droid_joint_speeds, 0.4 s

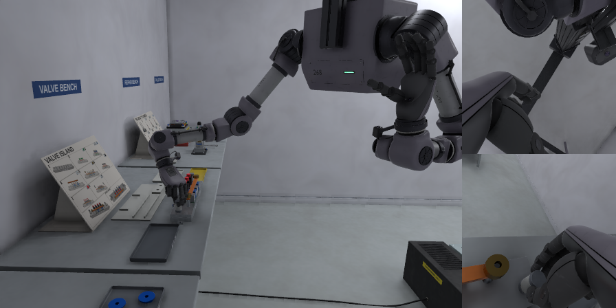R joints 24 22 58 54 -98 -110, 447 -378 72, -1 -2 -100, -16 99 -2, 18, tips 14 30 124, 22 63 126, 5 63 125, -11 40 63, -27 38 57. L joints -40 12 137 7 69 5, 244 278 573, 76 -18 62, 61 -13 -78, 96, tips 15 12 123, 26 -105 124, 5 -106 125, -16 -106 122, -40 -102 103. Torso joints 668. Base. Camera 916 700 545, -53 -81 -24, -84 55 1

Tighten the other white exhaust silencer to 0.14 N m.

[-0.80, 0.20, 0.99, 0.17, 1.20, 1.92, 0.97, 0.000, 0.000, 0.000, 0.000, -0.005, -0.002, 0.000, 0.000, 0.000, 0.000, 0.000, -0.010, 0.000, 0.000, -0.004, 0.00, 0.00, 0.00, 0.00, 0.00, 0.00, 0.00, 0.000, 0.000, 0.000, 0.000, 0.000, 0.000, 0.000, 0.000, 0.000, 0.000, 0.000, 0.000, 0.000, 0.000, 0.000, 0.000, 0.000, 0.000, 0.000]
